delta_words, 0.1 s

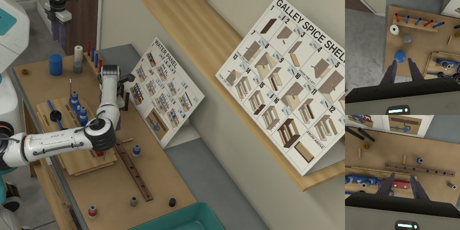R -34 1296 1258, 10 99 6, 48 0 -88, 56. L -319 1248 1678, 0 100 0, 72 0 -69, 40. Base. Camera 1452, 11 69 71, 99 -15 0

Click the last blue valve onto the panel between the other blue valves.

R right 45 down 7 near 16 tipaway 2 ccw 7 tipright 3 L right 0 B500500500
